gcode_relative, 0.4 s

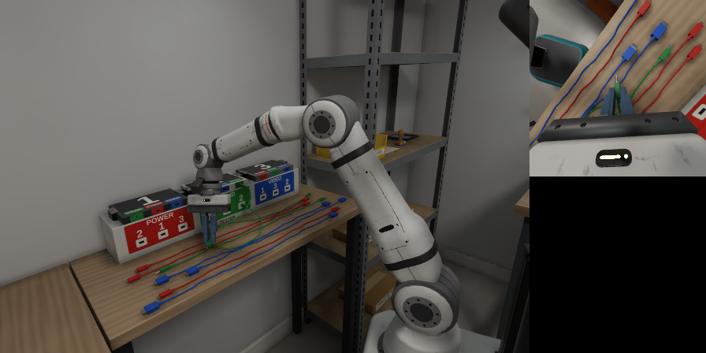R 593 7 56, -12 31 -94, 93 37 0, 9. Camera 94 611 481, 44 -84 -31, -89 -45 -5

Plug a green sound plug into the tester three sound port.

G91 G1 X-0.8 Y-8.0 Z19.3 A0.0 B0.0 C-23.2 S0.0
